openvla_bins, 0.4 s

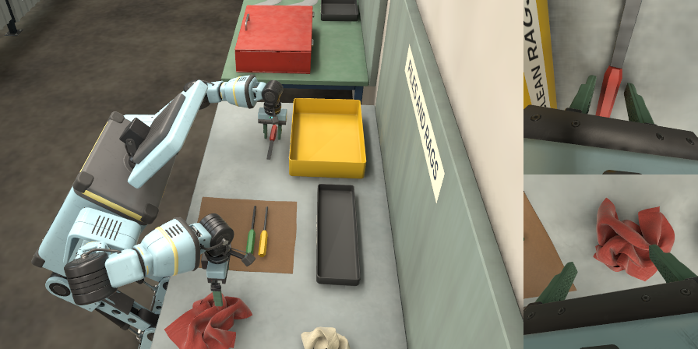R -109 299 1414, 3 76 65, -9 65 -75, 110. L 45 -158 2114, 2 76 65, -99 -7 11, 44. Base. Camera 1276, -3 -76 -65

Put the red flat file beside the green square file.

128 128 128 128 128 128 255 128 128 129 128 129 127 86 128 128 128
